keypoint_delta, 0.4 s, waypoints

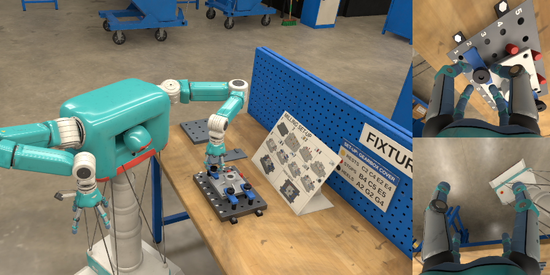R -332 912 922, -1 100 1, 49 0 87, 126, tips 0 -73 123, 72 0 123, 0 72 123, -72 0 123. L 95 968 1328, 0 100 0, 77 0 63, 47, tips 0 30 123, 30 0 123, 0 -30 123, -30 0 123. Base. Camera 1079, 3 53 85, 100 -6 0

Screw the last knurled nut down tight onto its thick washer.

R500500500t500500500i500500500m500500500r500500500 L501514500492501501505501500t500500500i500500500m500501500r500500500 B500500500
